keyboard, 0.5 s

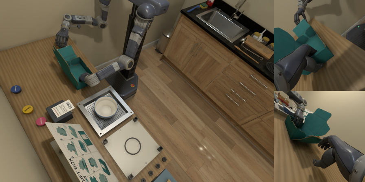R -391 960 990, 0 82 -58, -1 -58 -82, 53, tips 15 13 124, 21 81 125, 4 81 125, -12 82 122, -28 83 109. L -163 1010 698, -3 100 4, 57 5 -82, 6, tips 14 -35 124, 21 -56 125, 4 -55 125, -13 -56 121, -28 -53 109. Base. Camera 1814, 17 82 55, 98 -21 0

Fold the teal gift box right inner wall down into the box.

R> d8 r9 s16 q3 L> x6
